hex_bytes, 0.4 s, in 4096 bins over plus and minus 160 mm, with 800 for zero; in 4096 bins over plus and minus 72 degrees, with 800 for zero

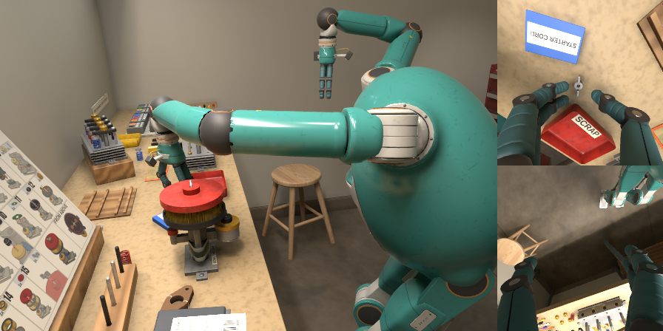R 257 292 1403, 0 100 0, -27 0 -96, 126, tips 0 -75 146, 12 74 147, -12 74 147. L -235 471 1021, 0 100 1, -80 0 60, 33, tips 0 25 145, 12 -24 147, -12 -24 146. Base. Camera 1374, -2 37 93, 100 6 0

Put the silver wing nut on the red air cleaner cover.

8008008008008008000008008008008008008008008008007F280096A80080082ABE1800800800800800800800800800800800800
